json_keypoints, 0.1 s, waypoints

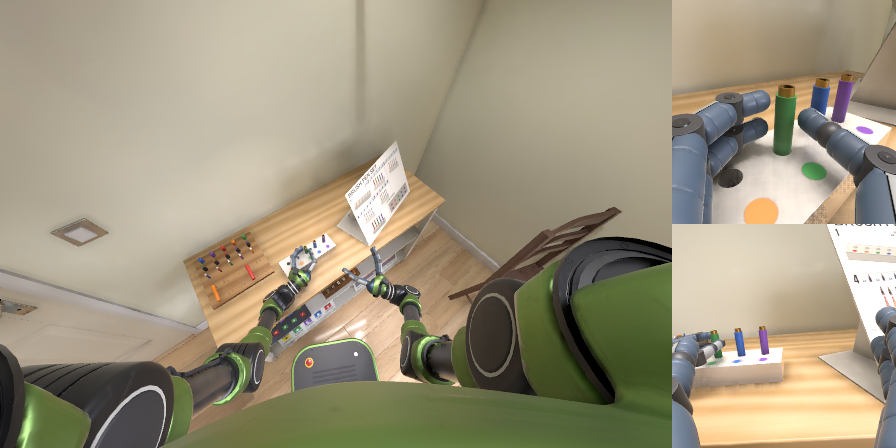R 444 -162 107, 85 45 26, 47 -88 0, 126, tips 0 -75 146, 12 74 147, -12 74 147. L 541 54 66, 95 -29 9, -29 -96 -2, 21, tips 0 19 145, 12 -19 146, -12 -19 146. Base. Camera 100 -11 940, 54 -8 -84, -15 -99 0
{"right": {"points": [341.6, -216.2, 76.3, 409.7, -97.4, 107.6, 478.3, -226.4, 107.3], "thumb": [0.0, -74.9, 145.6], "index": [11.5, 73.7, 146.7], "middle": [-11.5, 73.7, 146.7]}, "left": {"points": [427.1, 89.1, 54.8, 535.4, 34.8, 65.6, 547.2, 73.7, 66.6], "thumb": [0.0, 19.1, 144.8], "index": [11.5, -18.5, 146.2], "middle": [-11.5, -19.0, 146.3]}, "base": [0.0, 0.0, 0.000]}

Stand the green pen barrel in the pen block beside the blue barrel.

{"right": {"points": [342.1, -216.0, 77.3, 410.2, -96.9, 107.4, 478.9, -225.9, 107.7], "thumb": [0.0, -74.8, 145.6], "index": [11.5, 73.6, 146.8], "middle": [-11.5, 73.6, 146.8]}, "left": {"points": [426.2, 90.6, 65.4, 533.3, 33.6, 79.4, 546.7, 76.9, 80.0], "thumb": [0.0, 21.6, 144.8], "index": [11.5, -20.5, 146.2], "middle": [-11.5, -20.1, 146.3]}, "base": [0.3, 0.1, 0.000]}
